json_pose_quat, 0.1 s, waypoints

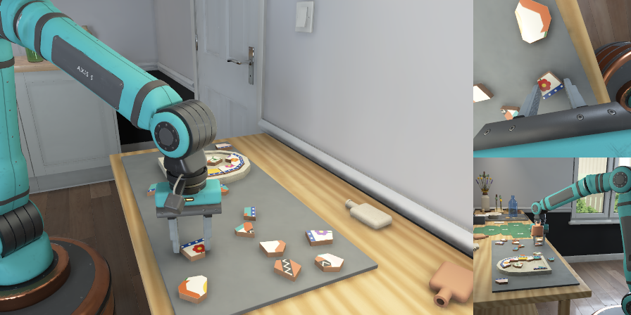R 199 -643 807, 1 0 -100, -75 66 -1, 46. Camera -158 -1074 1204, 69 62 -38, 67 -75 0
{"arm": {"position": [0.199, -0.643, 0.807], "rotation": [0.003, -0.413, 0.911, -0.002], "gripper": 0.046}}

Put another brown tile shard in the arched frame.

{"arm": {"position": [0.207, -0.636, 0.832], "rotation": [0.002, -0.409, 0.913, 0.001], "gripper": 0.042}}
